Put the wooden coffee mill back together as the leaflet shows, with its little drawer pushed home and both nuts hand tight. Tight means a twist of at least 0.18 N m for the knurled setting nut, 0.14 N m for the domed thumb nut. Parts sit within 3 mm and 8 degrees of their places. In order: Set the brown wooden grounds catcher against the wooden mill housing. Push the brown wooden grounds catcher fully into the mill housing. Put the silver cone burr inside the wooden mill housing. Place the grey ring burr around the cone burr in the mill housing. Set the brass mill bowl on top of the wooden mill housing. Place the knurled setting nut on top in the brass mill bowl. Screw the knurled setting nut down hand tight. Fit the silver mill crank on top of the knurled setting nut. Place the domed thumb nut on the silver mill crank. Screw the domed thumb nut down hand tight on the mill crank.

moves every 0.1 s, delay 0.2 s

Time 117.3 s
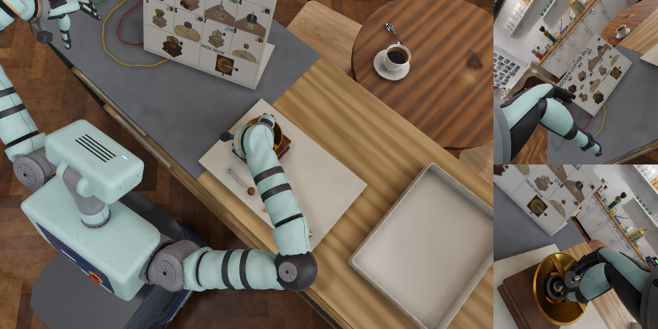C572 R512732347500600500541500591028t513518604i518559606m503558605e527691255 L402675386500600500447500415081t513510603i518411604m503410605e336681371

Rt501516496i499485496m500495498
hold
Rt501517496m500494498
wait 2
R500498499500508500500m501494498
R500498499500516500500t501518495i499485496m501493498
R499498498500518500500t502520494m501493497
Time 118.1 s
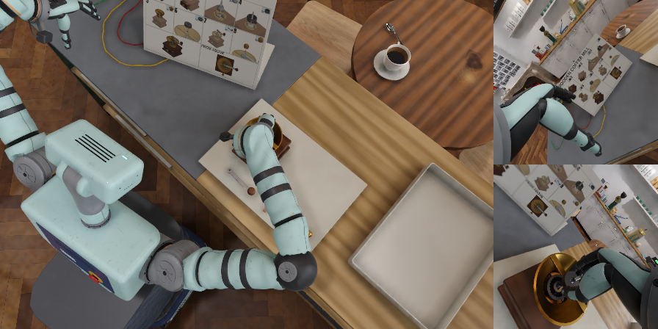C572 R512732347500600500541500591024t513520605i518557606m503556605e527691255 L402675386500600500447500415081t513510603i518411604m503410605e336681371

R499498498500518499500
R499498499500518499500t504517495i499486496m500494498
R499498499500518500500t506519494i499485495m500494498
R499498499500518500500t508522493i498484495m500493498
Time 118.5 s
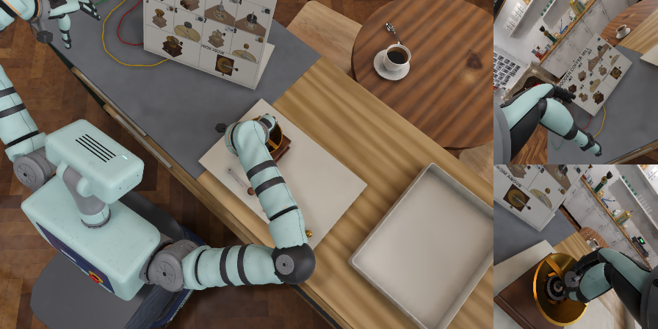C572 R512732347500600500563500578023t510521604i519557606m504556605e526688259 L402675386500600500447500415081t513510603i518411604m503410605e336681371

R500498499500518500500t509522493i498484494m500492497
R500498499500519500500
R499498499500517500500t510522493
R499498499500510500500
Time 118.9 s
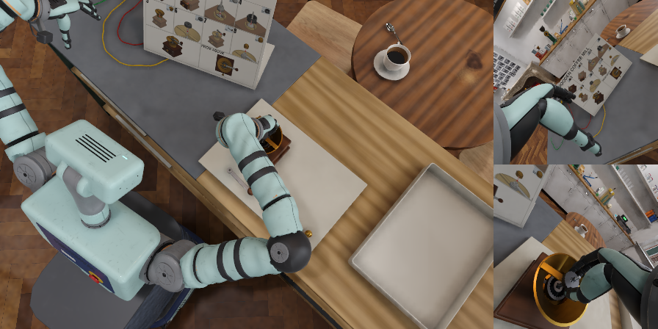C572 R512732347500600500582500558022t508521604i519556606m503555605e523684264 L402675386500600500447500415081t513510603i518411604m503410605e336681371

R499498499499504499500t512523493m501494498
hold
hold
Rt510518495i498488496m500495498
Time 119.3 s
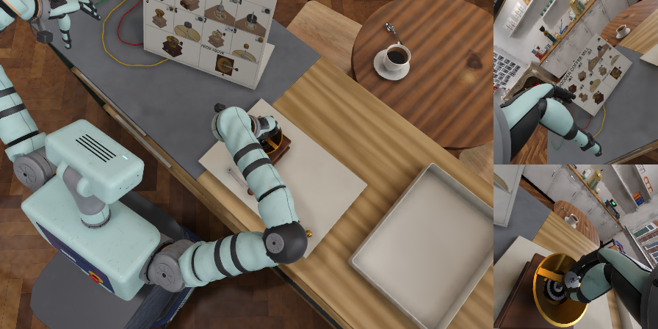C572 R512732347500600500590500543021t507521604i519555605m503555605e521682268 L402675386500600500447500415081t513510603i518411604m503410605e336681371

Rt504506499i499496499m500498499
Rt500499500i500501500m500501500
Rt500498500i500501500m500501500
Rt501498500i500501500m500502500
Rt501498500i500502500m500502500
Rt501495500i500505500m500506500
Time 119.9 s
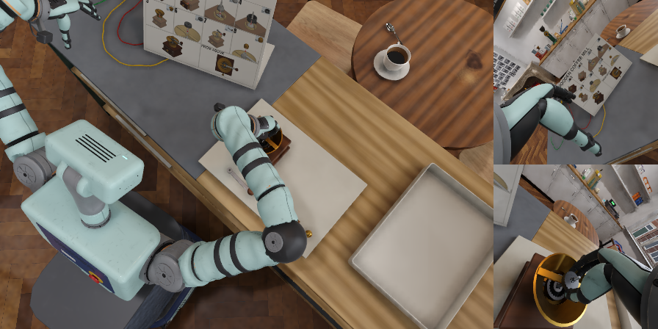C572 R512732347501600500590500543026t507519604i519558606m503557605e521682268 L402675386500600500447500415081t513510603i518411604m503410605e336681371

Rt503493500i499508500m500508500
Rt504495500
hold
Rt503500500i499501500
hold
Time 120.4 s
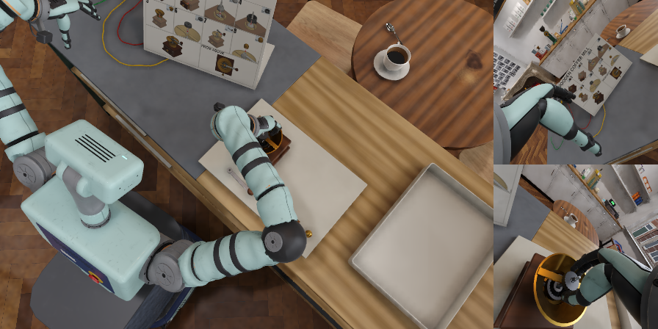C572 R512732347501600499590500543039t510513604i518565606m503564605e521682268 L402675386500600500447500415081t513510603i518411604m503410605e336681371

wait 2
R500496499
R499483497
R499473495500502500500e492489496
R498479494501514500500
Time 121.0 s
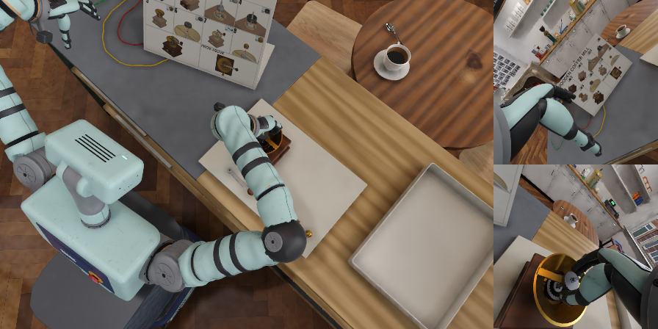C572 R512731347501600499590500543040t512513604i517566606m503566605e521682268 L402675386500600500447500415081t513510603i518411604m503410605e336681371

R498490493500526500500
R498497493500531500500
R497499492500532500500
R497500491500533500500
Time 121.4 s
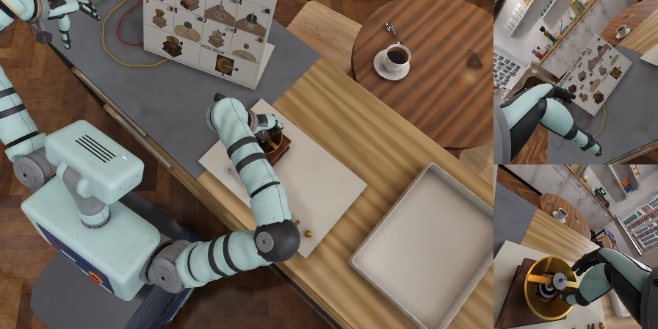C572 R511723345500600500596500529040t513513604i517566606m503566605e516677269 L402675386500600500447500415081t513510603i518411604m503410605e336681371

R497500490500532500500
R498500490499532500500
R498500490499532500500
R497501490500532499500
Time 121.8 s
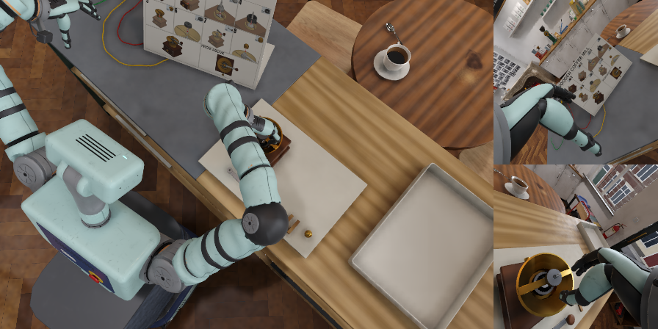C572 R511724342500600500598501480040t513513604i517566606m503566605e510673276 L402675386500600500447500415081t513510603i518411604m503410605e336681371

R497501490500532499500
R498500489500532500500
R498500489500532501500
R498501490499532501500
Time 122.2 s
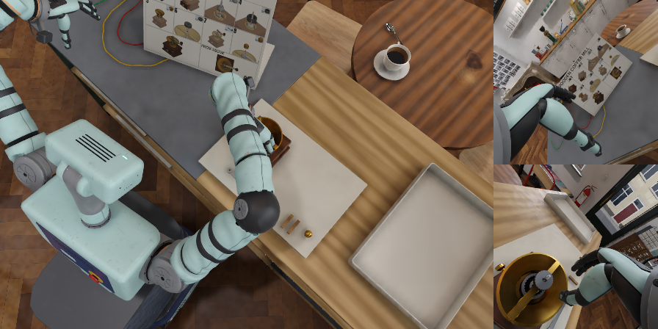C572 R509724338500600500572500431040t513513604i517566606m503566605e506672281 L402675386500600500447500415081t513510603i518411604m503410605e336681371

R498501490499531500500
R498501490500531500500
R497501490500532500500
R498500489500532500500e511508497
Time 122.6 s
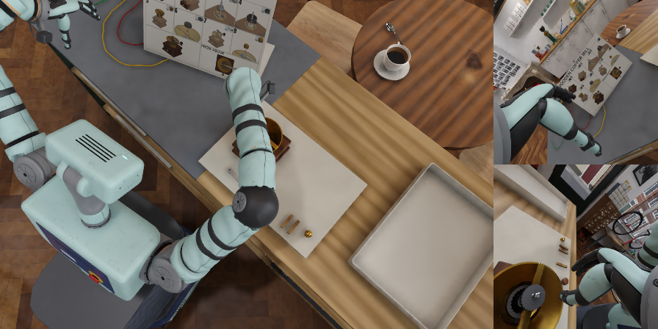C572 R509725333500600500530500405040t513513604i517566606m503566605e506673283 L402675386500600500447500415081t513510603i518411604m503410605e336681371

R498501489500532500500e514510494
R498501490500532500500e521518491
R498501490500532500500e527527488
R498501490500532501500
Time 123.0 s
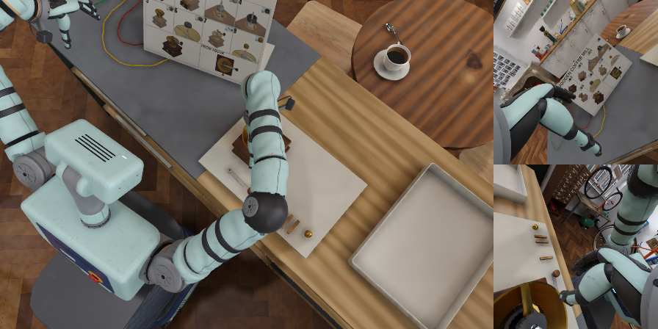C572 R508726329500600500481500402040t513513604i517566606m503566605e512676281 L402675386500600500447500415081t513510603i518411604m503410605e335681371

R498501489500532501500
R497501489500532500500
R497501489500533500500
R497500490500533501500
